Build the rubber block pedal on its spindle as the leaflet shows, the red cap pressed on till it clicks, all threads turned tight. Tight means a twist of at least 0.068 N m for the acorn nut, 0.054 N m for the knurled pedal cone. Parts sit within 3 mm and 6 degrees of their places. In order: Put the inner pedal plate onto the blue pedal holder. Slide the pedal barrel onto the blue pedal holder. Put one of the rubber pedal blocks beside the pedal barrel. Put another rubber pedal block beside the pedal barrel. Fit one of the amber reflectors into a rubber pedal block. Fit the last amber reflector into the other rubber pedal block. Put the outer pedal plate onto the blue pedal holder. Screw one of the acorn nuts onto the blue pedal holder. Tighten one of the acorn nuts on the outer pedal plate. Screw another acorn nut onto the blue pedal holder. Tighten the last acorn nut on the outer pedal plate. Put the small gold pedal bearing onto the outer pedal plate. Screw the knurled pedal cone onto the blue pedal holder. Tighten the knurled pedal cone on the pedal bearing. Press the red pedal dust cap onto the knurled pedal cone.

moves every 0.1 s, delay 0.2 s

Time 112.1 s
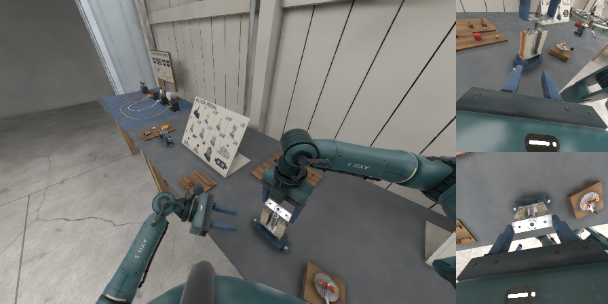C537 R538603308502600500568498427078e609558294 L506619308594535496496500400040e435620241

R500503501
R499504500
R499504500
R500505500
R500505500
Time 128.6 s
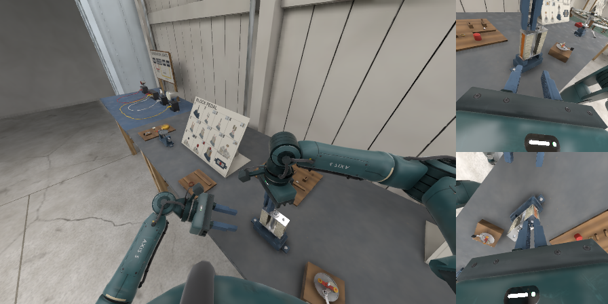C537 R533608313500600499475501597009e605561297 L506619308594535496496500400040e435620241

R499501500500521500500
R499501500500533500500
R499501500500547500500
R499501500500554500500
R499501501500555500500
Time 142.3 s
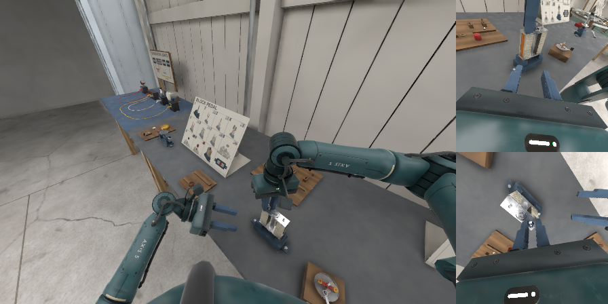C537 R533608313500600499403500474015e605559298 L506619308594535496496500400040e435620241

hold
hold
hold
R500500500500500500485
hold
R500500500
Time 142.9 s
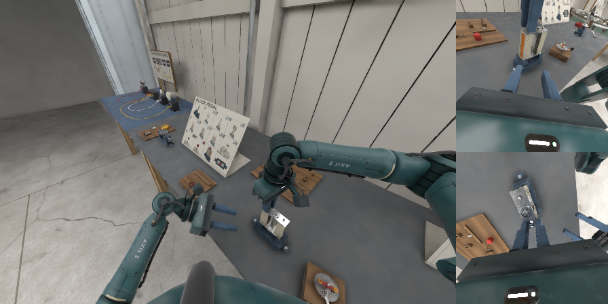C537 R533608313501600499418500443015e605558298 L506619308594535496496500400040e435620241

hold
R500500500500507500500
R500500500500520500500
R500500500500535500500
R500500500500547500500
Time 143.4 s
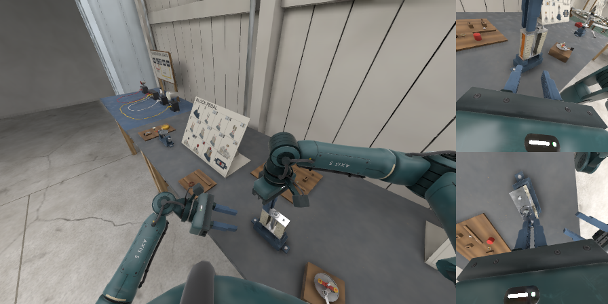C537 R533608313501600499416500446009e605559298 L506619308594535496496500400040e435620241

R500500500500553500500
R500500500500555500500e500500500
R499500500500555500500
R499500500500555500500
R499500500500555500500
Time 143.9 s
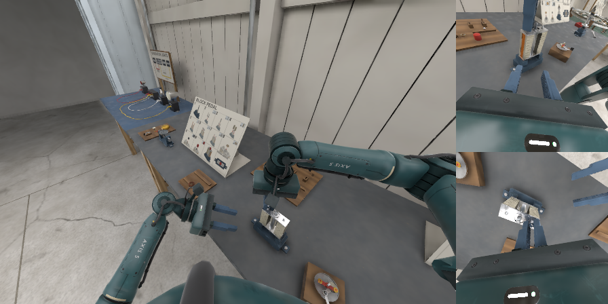C537 R533608313500600499401501516009e605560297 L506619308594535496496500400040e435620241

R499500500500555500500
R499500500500555500500
R499500500500556500500
R499500500500556500500
R499500500500555500500
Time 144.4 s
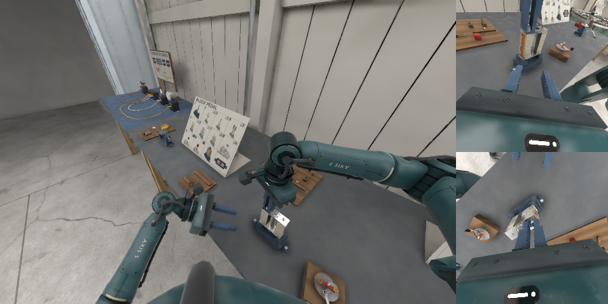C537 R533608313500600499470501595009e605561297 L506619308594535496496500400040e435620241

R499500500500547500500e499500500
R499500500500533500500
R499500501500522500500
R499500501500519500500
R499500501500518500500
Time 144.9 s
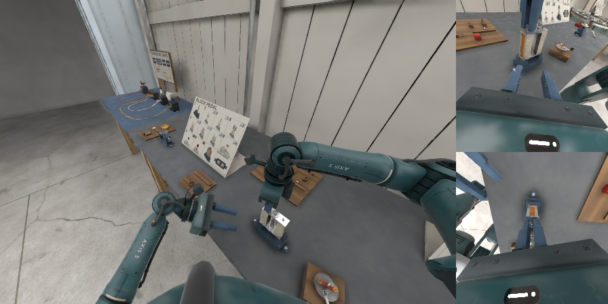C537 R533608313500600499554501584009e605563297 L506619308594535496496500400040e435620241

R499500501501518500500
R499500501501526500500
R499500501500541500500
R499500501500551500500
R499500501500554500500
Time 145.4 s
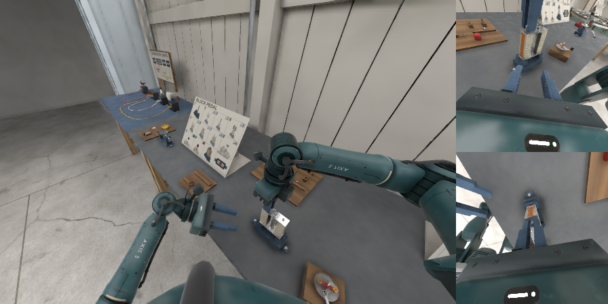C537 R533608313500600499581500558009e605564297 L506620308594535496496500400040e435620241

R499500501501547499500
R499500501500533499500
R499500501500523500500
R499500501500519500500
R499500500501518500500e502499500
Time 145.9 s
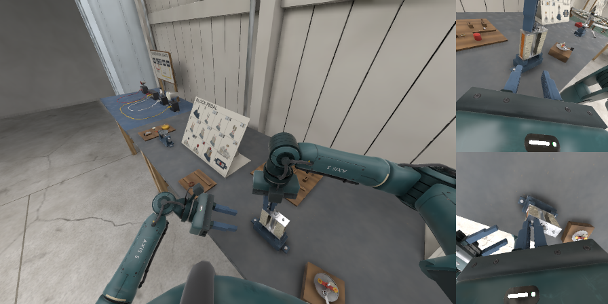C537 R533608313501600499598499480009e604566296 L506620308594535496496500400040e435620241

R500500500501518500500
R500500501500526500500
R500500501500541500500
R499500500500551500500
R500500500500555500500
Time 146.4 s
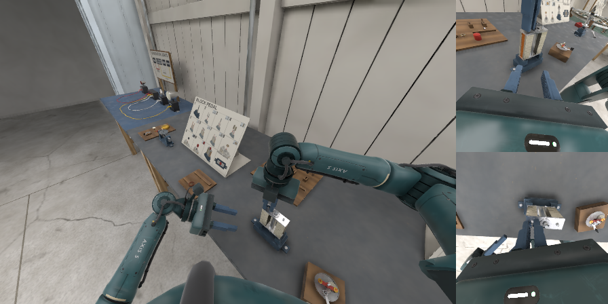C537 R533608313501600499583499444009e604566296 L506619308594535496496500400040e435620241

R500500500500547500500
R500500500500534500500
R500500500500519500510
R500500500500508500506
hold
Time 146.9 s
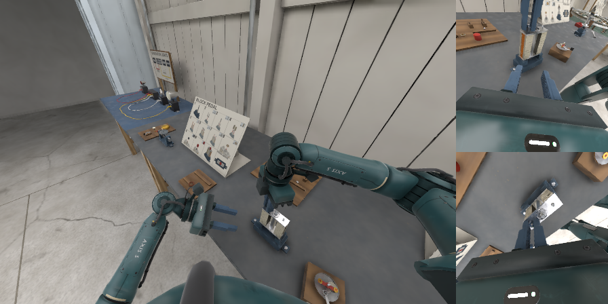C537 R533608313500600499519499402009e604569296 L506619308594535496496500400040e435620241

hold
R500500500500490500500
R500500500500472500500
R500500500500457500500e500493502
R500500500500448500500
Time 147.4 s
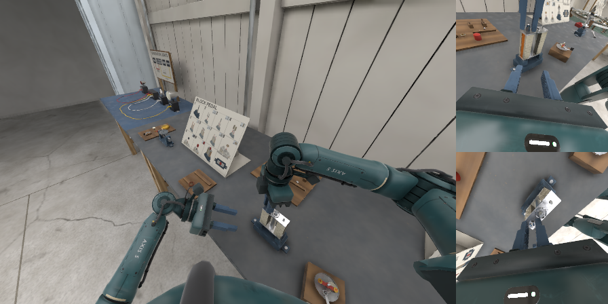C537 R533608313500600499509499400015e604569295 L506619308594535496496500400040e435620241

R500500500500444500500
R500500500500443500500
R500500500500443500500
R500500500500443500500
R500500500500443500500
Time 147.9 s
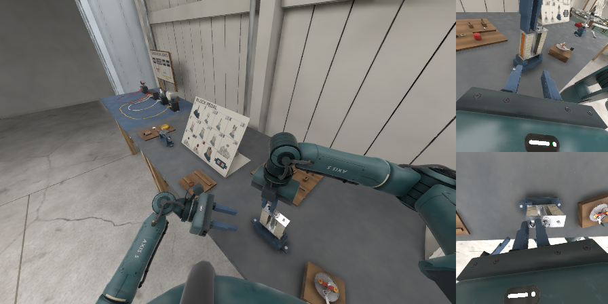C537 R533608313500600499586499450015e604566296 L506619308594535496496500400040e435620241

R500500500500443500500
R500499500499443500500
R500499500499443501500
R500500500500443501500
R500500500500444500500
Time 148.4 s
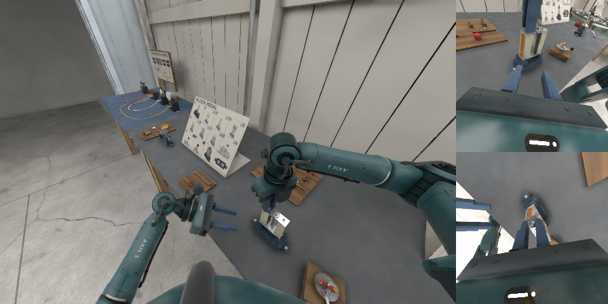C537 R533608313501600499587500549015e604564297 L506619308594535496496500400040e435620241

R500500500500443500500e502493501
R500500500500443500500
R500500500500452500500
R500500500500466500500
R500500500499477500500
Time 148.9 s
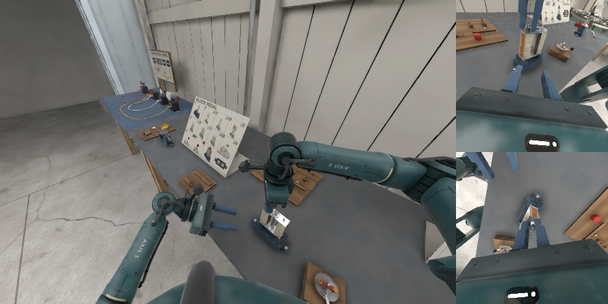C537 R533608313501600499502501600015e605562297 L506619308594535496496500400040e435620241

R500500500499481500500
R500500500500481501500
R500500500500481501500
R500500500500474500500
R500500500500459500500
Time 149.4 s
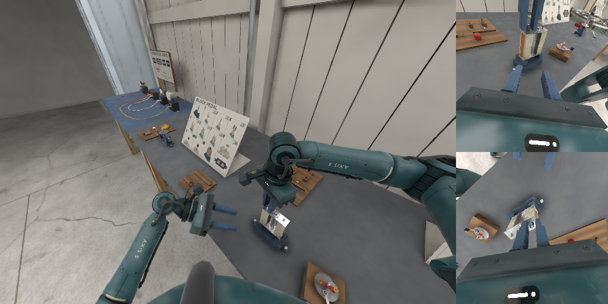C537 R533608313500600499455501589015e605561297 L506619308594535496496500400040e435620241

R500500500500448500500
R500500500500444500500
R500500500500443500500
R500500500500443500500
R500500500499445500500
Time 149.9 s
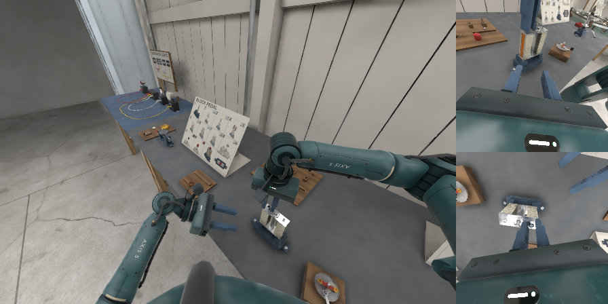C537 R533608313500600499406501534015e605560297 L506619308594535496496500400040e435620241

R500499500499450500500
R500499500500463500500
R500500500500482500500
hold
R500500500500500500500
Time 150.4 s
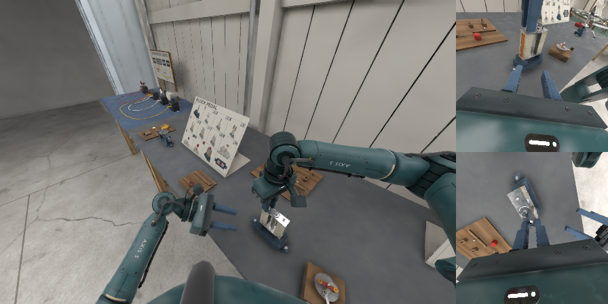C537 R533608313501600499415500447015e605559297 L506619308594535496496500400040e435620241

hold
R500500500500500500485
hold
hold
R500500500
R500500500500507500500
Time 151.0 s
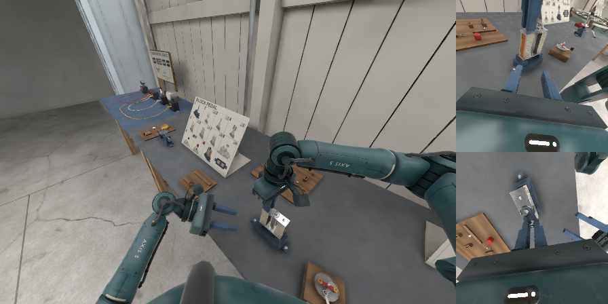C537 R533608313501600499418500443009e605559298 L506619308594535496496500400040e435620241

R500500500500520500500e501497500
R500500500500535500500
R500500500500546500500
R500500500500553500500
R500500500500555500500
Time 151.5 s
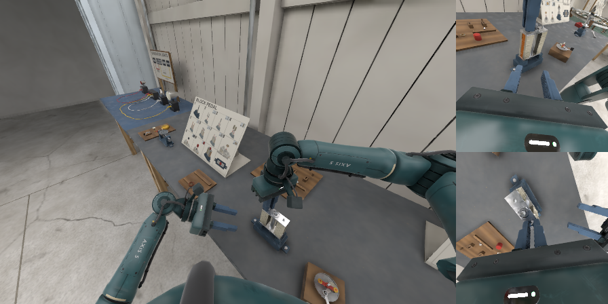C537 R533608313500600499405500468009e605558297 L506619308594535496496500400040e435620241

R499500500500555500500
R499500500500555499500
R499500500500555499500
R499500500500555500500
R499500500501556500500e502502499
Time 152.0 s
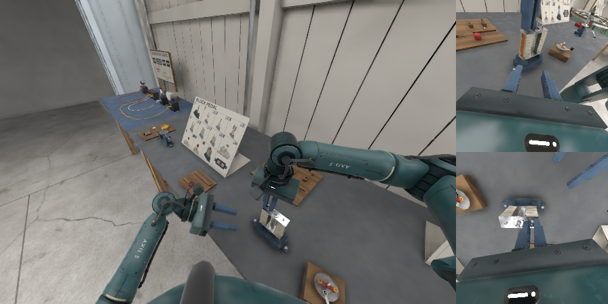C537 R533608313500600499421501561009e605561297 L506619308594535496496500400040e435620241

R499500500501556500500
R499500500500555500500
R499500500500555500500
R499500500500548500500
R499500500500533500500
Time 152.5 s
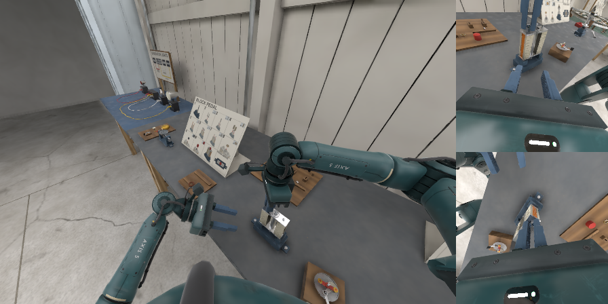C537 R533608313501600499510501600009e605562297 L506619308594535496496500400040e435620241

R499500501500522500500
R499500501500519500500e500498501
R499500501500519500500
R499500501500518500500
R499500501500526500500
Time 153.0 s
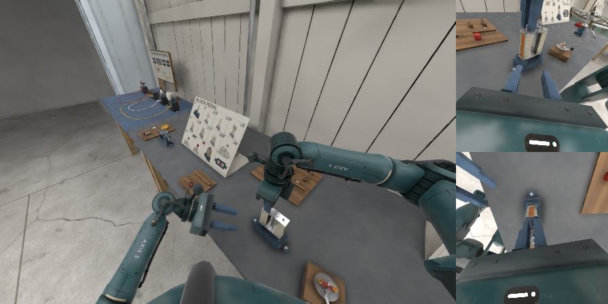C537 R533608313501600499565501576009e605563297 L506619308594535496496500400040e435620241

R499500501501540500500
R499501501501551500500
R499501501501555500500
R499501501500555500500
R499500501500556500500
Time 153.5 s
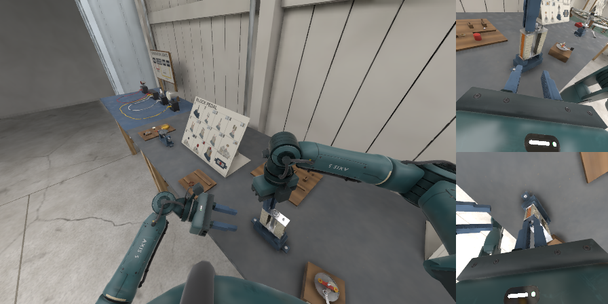C537 R533608313500600499597500525009e604564297 L506619308594535496496500400040e435620241

R499501500500556500500
R499501500500555499500e499502500
R500500500500555500500
R500501500500555500500
R500501500500547500500
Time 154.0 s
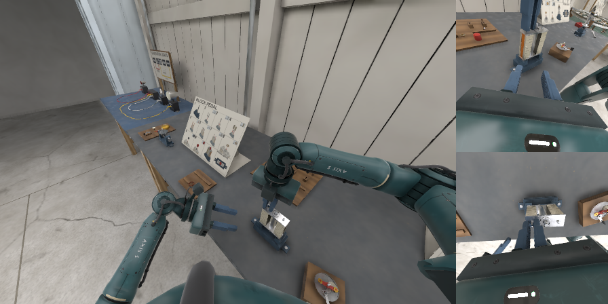C537 R533608313500600499573499431009e604567296 L506619308594535496496500400040e435620241

R499500500500534499500
R500500500500519500510
R500500500499508500506
hold
R500500500500500500500
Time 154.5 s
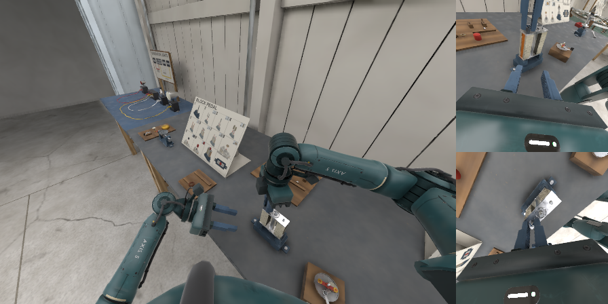C537 R533609313500600499509499400015e604569296 L506620308594535496496500400040e435620241

R500500500500489500500
R500500500500472500500
R500500500500457500500
R500500500500448500500
R500500500500444501500
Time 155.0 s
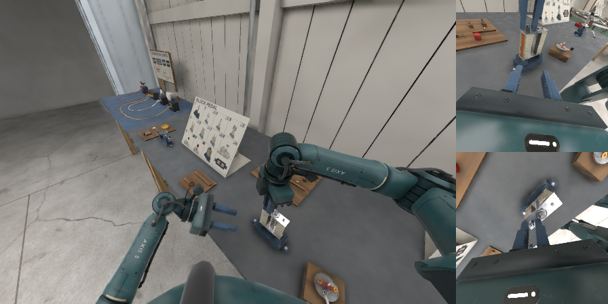C537 R533609313500600499518499402015e603569296 L506620308594535496496500400040e435620241

R500500500500444501500
R500500500500443500500
R500500500500443500500
R500500500500443500500
R500500500500444500500e503493501
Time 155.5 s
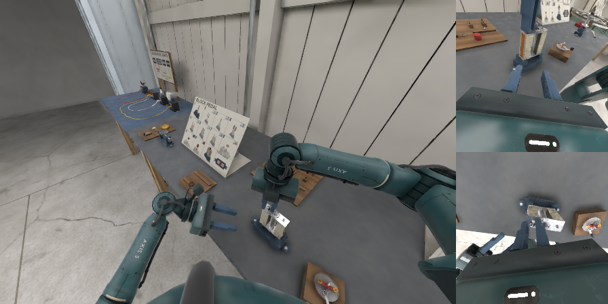C537 R533609313500600499595499468015e604566296 L506620308594535496496500400040e435620241

R500500500500443500500
R500500500500443501500
R500500500499443501500
R500500500500443500500
R500500501500443500500
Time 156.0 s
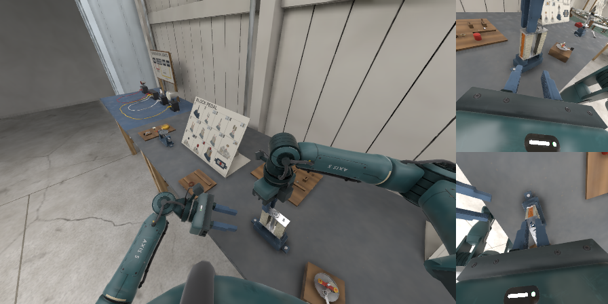C537 R533609313500600499576500566015e605563297 L506619308594535496496500400040e435620241

R500500500500443500500
R500500500500443500500
R500500500500443500500
R500500500499443500500
R500500500499444500500
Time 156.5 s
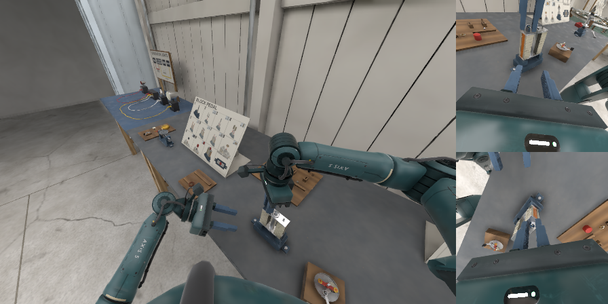C537 R533609313500600499481501598015e605562297 L506619308594535496496500400040e435620241

R500500500500444501500
R500500500500443501500
R500500500500443500500e501493501
R500500500500443500500
R500500500499445500500
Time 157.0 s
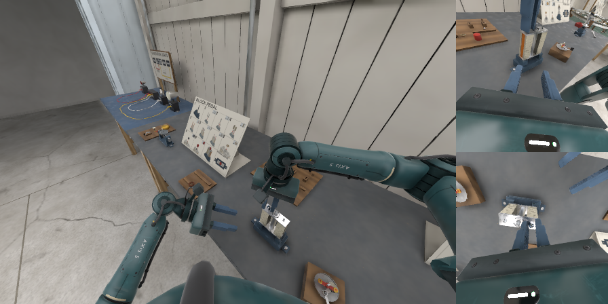C537 R533609313500600499406500534015e605560297 L506619308594535496496500400040e435620241

R500500500499450500500
R500500500500463500500
R500500500500482500500
hold
hold
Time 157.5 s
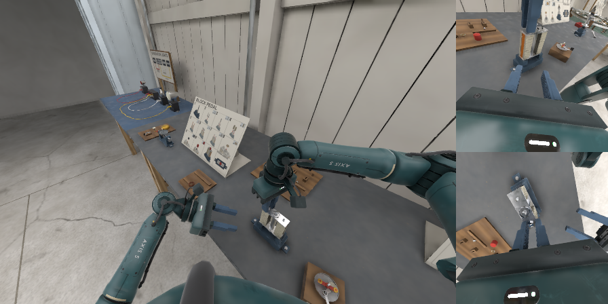C537 R533609313500600499415500447015e605558297 L506620308594535496496500400040e435620241

R500500500500500500485
hold
hold
hold
R500500500500502500500
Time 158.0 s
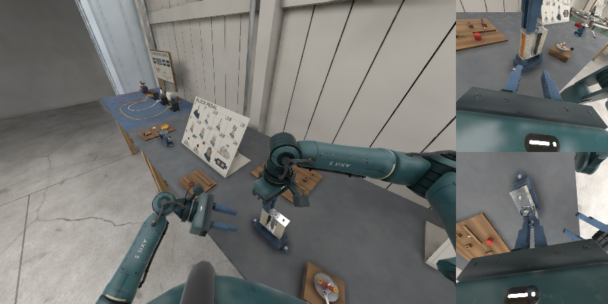C537 R533609313500600499418500443009e605558298 L506620308594535496496500400040e435620241

R500500500500514500500
R500500500500528500500
R500500500501542500500
R500500500500551500500
R500500500500556500500
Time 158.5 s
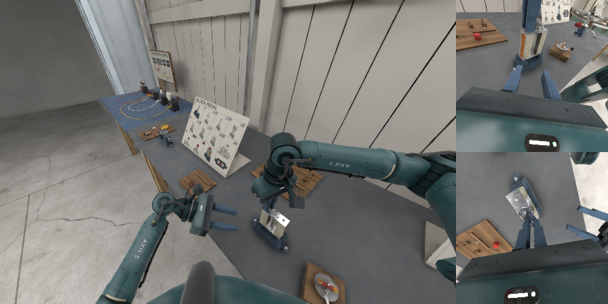C537 R533609313500600499408500461009e605559297 L506620308594535496496500400040e435620241

R499500500500557500500
R499500500500557499500e500500501
R499500500500557500500
R499500500500557500500
R499500500500557500500
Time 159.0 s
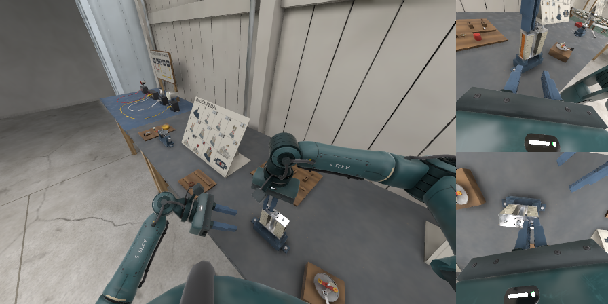C537 R533609313500600499417501556009e605560297 L506620308594535496496500400040e435620241

R499500500500557500500
R498500499500557500500
R498500499501557500500
R498500500501557500500
R498500500500557501500e499500500
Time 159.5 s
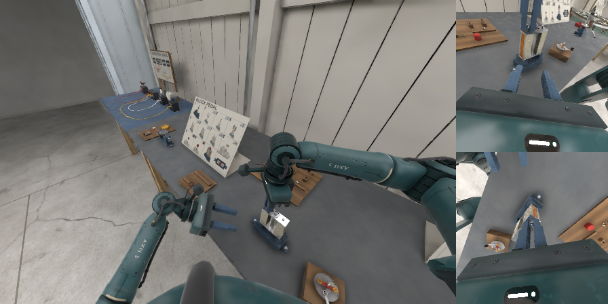C537 R533609313501600499496501600009e605562297 L506619308594535496496500400040e435620241

R499500500500555501500
R499500501500547500500
R499499501500538500500
R499499501500530500500
R499499501501524500500
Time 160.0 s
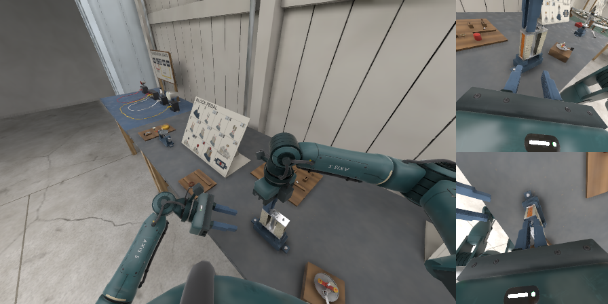C537 R533609313500600499583501556009e605563297 L506619308594535496496500400040e435620241

R499499500501520500500
R499499500500518500500
R499500500500516500500
R499499500500515500500
R499499500500514500500
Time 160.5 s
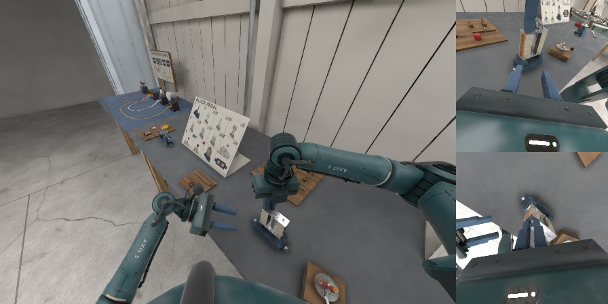C537 R533609313501600499599499512009e604565296 L506619308594535496496500400040e435620241

R499499500500513501500
R499499500500511501500
R499499500500510501500
R499500500500510500500
R499500500500510500500
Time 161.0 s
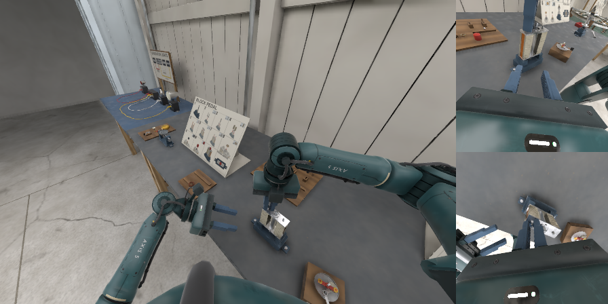C537 R533609313501600499599499484009e604565296 L506619308594535496496500400040e435620241

R499499500500510500500
R499499500500510500500
R499499500501510500500
R499499500501509501500
R499499500500509501500
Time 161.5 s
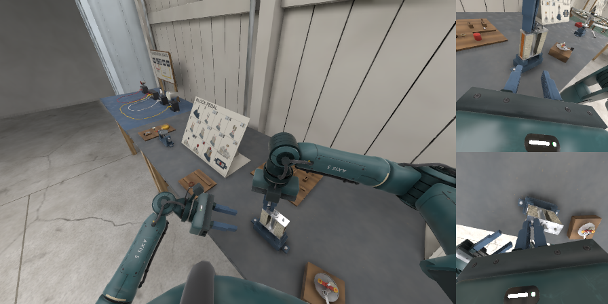C537 R533609313501600498594499467009e604566296 L506619308594535496496500400040e435620241

R499500500500510501500
R499500500500510500500
R499499500500510500500
R499499500500510500500
R499500500500510501500
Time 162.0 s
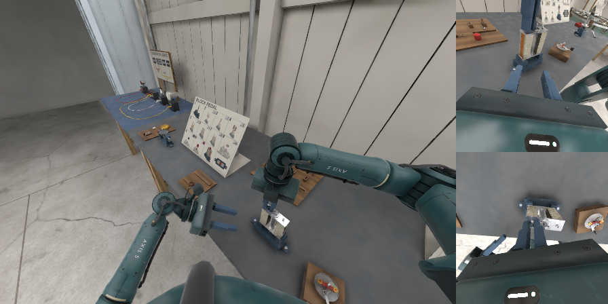C537 R533609313501600499587499451009e604566296 L506619308594535496496500400040e435620241

R499500500500510501500
R499500500500509500500
R499500500500507500500
R499500500500505500500
hold
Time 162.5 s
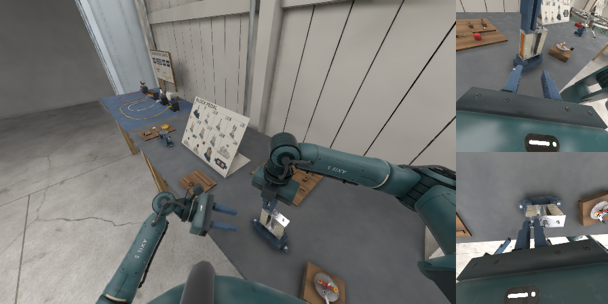C537 R533609313500600499578499437009e604567296 L506619308594535496496500400040e435620241

hold
hold
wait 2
R499500500500500500510
R499500500500500500507
hold
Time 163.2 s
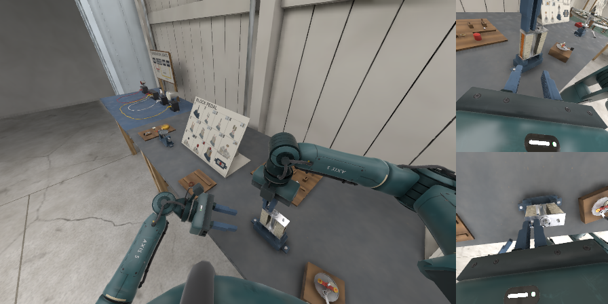C537 R533609313501600499575499434009e604567296 L506619308594535496496500400040e435620241

R501500500
hold
hold
hold
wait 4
R501489500
